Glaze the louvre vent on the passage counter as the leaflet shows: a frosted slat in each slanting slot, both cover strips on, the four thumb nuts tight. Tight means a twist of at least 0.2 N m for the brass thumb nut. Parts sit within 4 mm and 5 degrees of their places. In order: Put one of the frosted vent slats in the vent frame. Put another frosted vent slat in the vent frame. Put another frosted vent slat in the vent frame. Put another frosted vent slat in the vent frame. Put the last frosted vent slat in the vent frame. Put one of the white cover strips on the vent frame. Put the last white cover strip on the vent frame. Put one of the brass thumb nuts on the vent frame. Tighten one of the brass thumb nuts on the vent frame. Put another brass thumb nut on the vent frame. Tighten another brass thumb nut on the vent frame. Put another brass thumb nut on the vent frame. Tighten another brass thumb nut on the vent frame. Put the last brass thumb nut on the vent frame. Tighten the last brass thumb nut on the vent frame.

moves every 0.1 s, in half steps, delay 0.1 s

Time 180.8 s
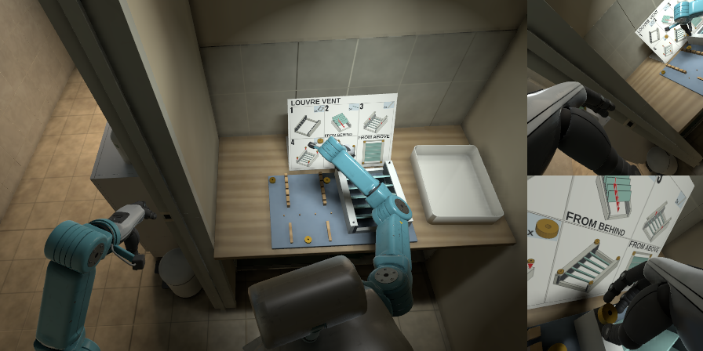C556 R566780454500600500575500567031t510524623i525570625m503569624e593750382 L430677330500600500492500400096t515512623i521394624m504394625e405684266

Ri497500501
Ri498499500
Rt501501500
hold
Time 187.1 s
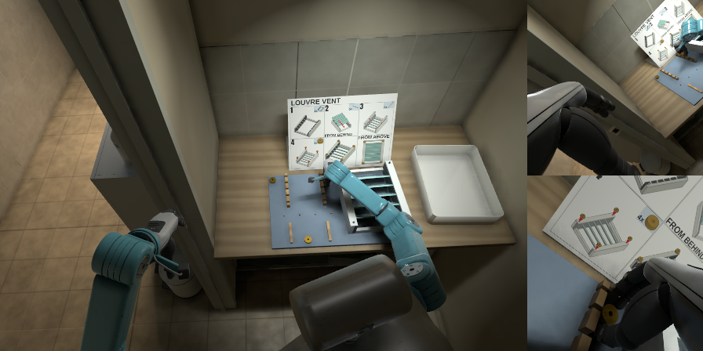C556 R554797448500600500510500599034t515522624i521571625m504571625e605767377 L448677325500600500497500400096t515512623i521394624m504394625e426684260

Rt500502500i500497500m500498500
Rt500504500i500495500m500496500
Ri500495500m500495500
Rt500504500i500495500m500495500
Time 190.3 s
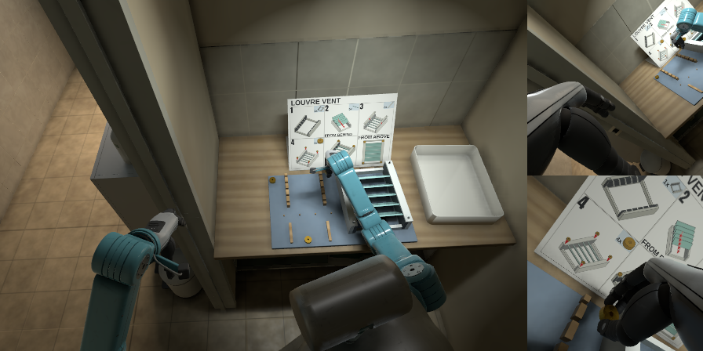C556 R554780448500600500509500600019t515529624i522562625m504563625e587774373 L448677325500600500497500400096t515512623i521394624m504394625e426684260

R558436508500468500500t502511497m500496498
R584462512500452500500
R601484517498442499500
R607494518500438500500
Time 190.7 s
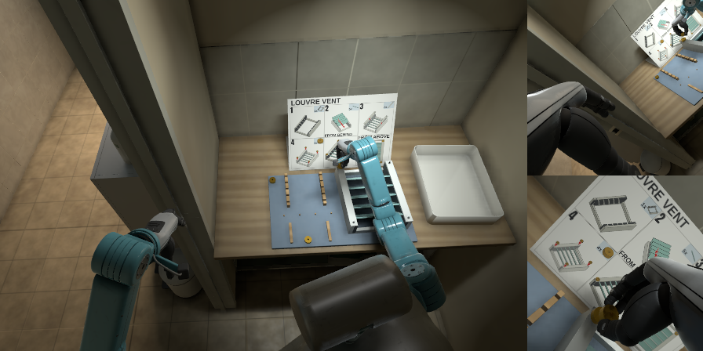C556 R568768450500600500482500598019t515529624i522562625m504563625e595768378 L448677325500600500497500400096t515512623i521394624m504394625e426684260

R609498518500438500500
R609498518500438500500
R609498518500438500500
R606498516500438500500
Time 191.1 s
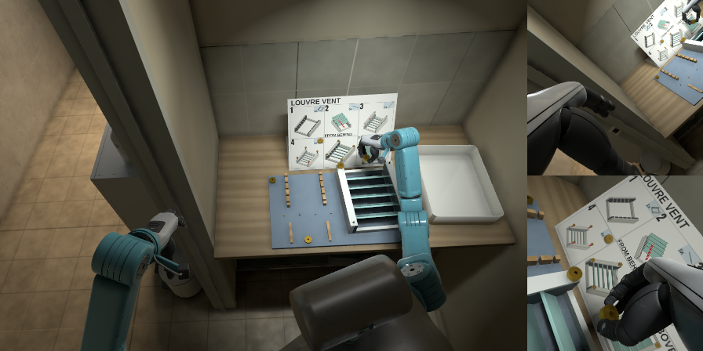C556 R591768453501600500440500580018t515529624i522562625m504562625e612762378 L448677325500600500497500400096t515512623i521394624m504394625e426684260

R595500515500444500500
R581500513500454500500
R561502511501464498500
R546508508501474498500
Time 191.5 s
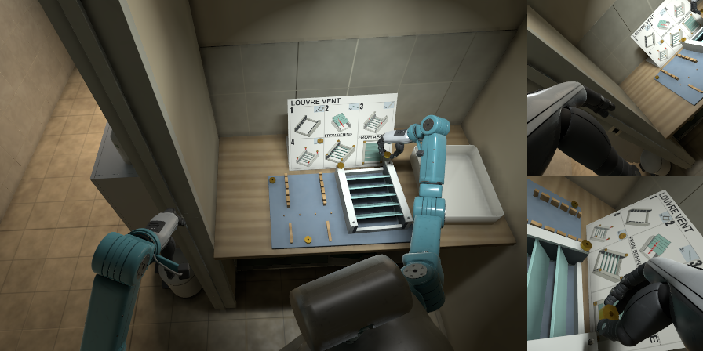C556 R611768456500600500413500550018t515529624i522562625m504562625e621744383 L448677325500600500497500400096t515512623i521394624m504394625e426684260

R527518504501484498500
R514524500
R504518501498498499500
R502506501
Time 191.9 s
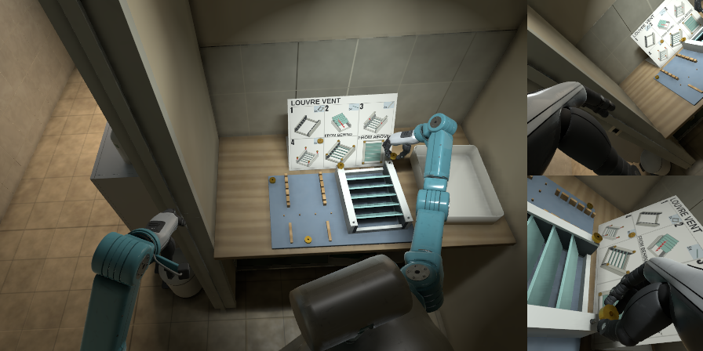C556 R615772457500600500410500543018t515529624i522562625m504562625e621740384 L448677325500600500497500400096t515512623i521394624m504394625e426684260

hold
R500500500501500498500
hold
hold
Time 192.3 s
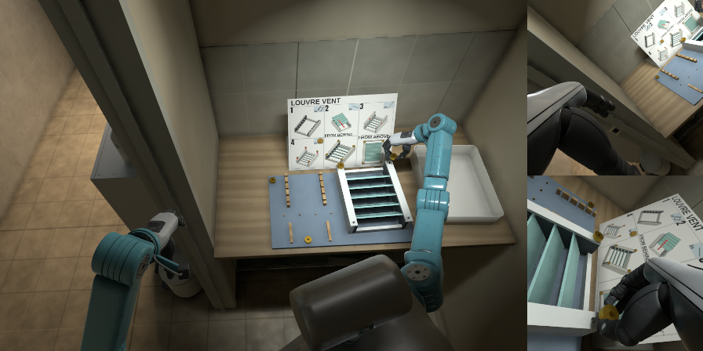C556 R615772457501600500410501543018t515529624i522562625m504562625e621740384 L448677325500600500497500400096t515512623i521394624m504394625e426684260

R497514500
R497530500
R497530500
R497522500
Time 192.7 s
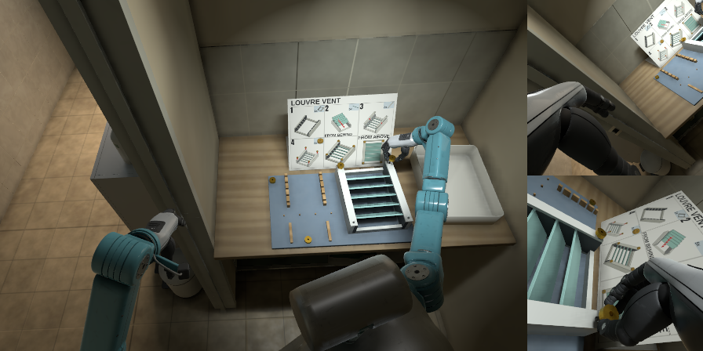C556 R615776457501600500410501543018t515529624i522562625m504562625e621741383 L448677325500600500497500400096t515512623i521394624m504394625e426684260

R500518500
R500516500
hold
hold
